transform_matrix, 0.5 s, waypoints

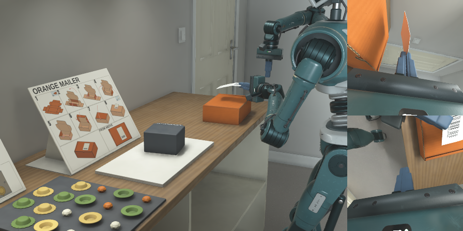R 318 -237 190, 4 0 -100, 100 5 4, 0. L 413 -157 148, 85 -52 0, 0 -1 100, 0. Base. Camera -137 1731 548, 41 -87 -27, -90 -43 0
right matrix: -0.045 0.998 0.042 0.318 0.999 0.046 -0.003 -0.237 -0.004 0.041 -0.999 0.190; gripper: 0.000
left matrix: 0.522 -0.003 0.853 0.413 0.853 -0.010 -0.522 -0.157 0.010 1.000 -0.003 0.148; gripper: 0.000
base: 0.000 0.000 0.000

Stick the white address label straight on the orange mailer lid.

right matrix: -0.045 0.998 0.043 0.348 0.999 0.045 -0.003 -0.233 -0.005 0.043 -0.999 0.187
left matrix: 0.522 -0.003 0.853 0.417 0.853 -0.011 -0.522 -0.159 0.010 1.000 -0.003 0.125
